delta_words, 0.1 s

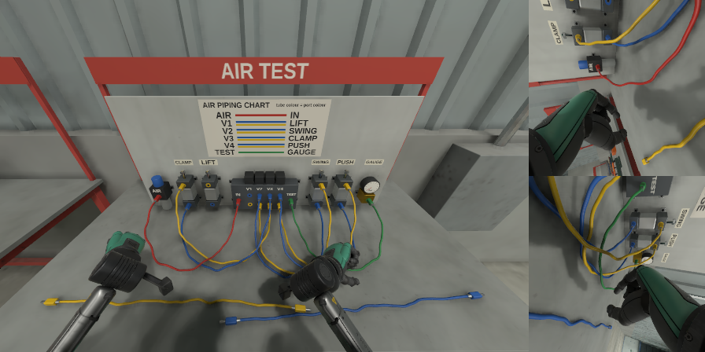R 238 478 256, 76 64 -9, 11 1 99, 13, tips 15 28 124, 15 67 125, 6 44 74, -10 41 66, -22 40 59. L -399 454 275, -76 65 -1, 1 0 -100, 13, tips 15 -27 124, 15 -67 126, 6 -43 74, -10 -40 66, -21 -39 59. Base. Head 0 30. Camera 1395, 0 54 84, 100 0 0

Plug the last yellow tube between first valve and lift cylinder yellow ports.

R right 0 open 1t501500500i501499500m500500500r500500500l500500499 L right 0 open 1t501501500i500500500m500500500r500500500l500500499 B497509500 E501500
